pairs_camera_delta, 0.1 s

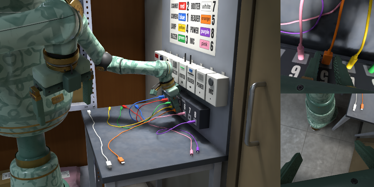R -172 34 668, -10 79 60, 71 -36 60, 110. L 171 70 1384, 35 86 38, -29 -29 91, 28. Base. Camera 1394, -2 -95 -30

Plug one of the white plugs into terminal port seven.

R: position x=+0 y=+0 z=+0 rotation rx=-0.1 ry=+0.1 rz=+0.0 | L: position x=-3 y=-2 z=-1 | base forward=+0 left=+0 turn_left=+0.0
